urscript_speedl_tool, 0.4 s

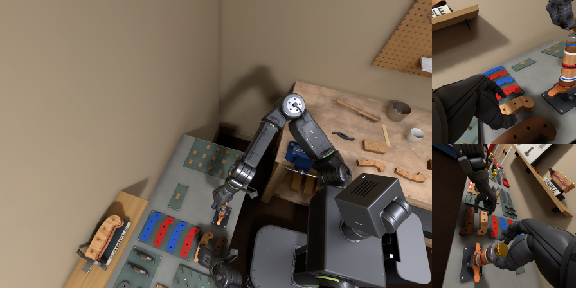R 24 936 277, 5 100 2, -83 5 -55, 32, tips 11 18 105, 21 62 105, 5 64 105, -9 34 49, -18 34 44. L -35 1039 127, 10 92 39, 93 5 -37, 24, tips 13 -14 104, 13 -64 106, 6 -36 62, -8 -34 55, -18 -33 50. Base. Camera 1122, -1 86 51, 100 1 0

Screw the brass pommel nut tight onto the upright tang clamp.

speedl(in_tool([-0.004, 0.000, 0.000, 0.01, 0.00, -2.07]), a=5) # right
rq_move(193) # right
set_thumb([0.001, 0.012, -0.002]) # right
set_index([-0.001, -0.026, 0.000]) # right
set_middle([0.000, -0.024, 0.000]) # right
set_ring([0.000, 0.000, 0.013]) # right
set_little([0.002, 0.000, 0.008]) # right
speedl(in_tool([0.000, 0.000, 0.000, 0.00, 0.00, 0.00]), a=5) # left
rq_move(180) # left
set_thumb([0.000, 0.000, 0.000]) # left
set_index([0.000, 0.000, 0.000]) # left
set_middle([0.000, 0.000, 0.000]) # left
set_ring([0.000, 0.000, 0.000]) # left
set_little([0.000, 0.000, 0.000]) # left
set_base([0.000, 0.000, 0.000])
